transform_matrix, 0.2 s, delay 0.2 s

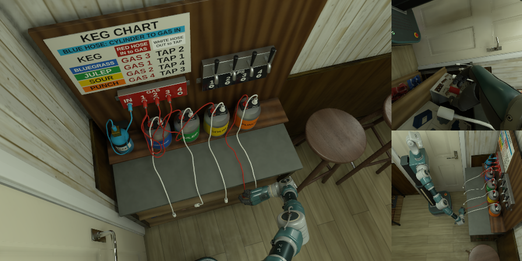R 394 -400 689, 55 39 -74, -34 91 23, 31, tips 15 24 124, 23 70 126, 7 70 125, -10 40 66, -22 39 60. Base. Camera 227 -66 2057, 39 -16 -91, -37 -93 0
matrix: -0.766 -0.339 0.546 0.394 -0.128 0.913 0.387 -0.400 -0.629 0.227 -0.743 0.689; gripper: 0.031; thumb: 0.015 0.024 0.124; index: 0.023 0.070 0.126; middle: 0.007 0.070 0.125; ring: -0.010 0.040 0.066; little: -0.022 0.039 0.060
base: 0.000 0.000 0.000

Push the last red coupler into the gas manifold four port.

matrix: -0.767 -0.338 0.546 0.393 -0.128 0.913 0.386 -0.399 -0.629 0.226 -0.744 0.689; gripper: 0.019; thumb: 0.015 0.029 0.124; index: 0.023 0.062 0.126; middle: 0.007 0.062 0.126; little: -0.021 0.039 0.059
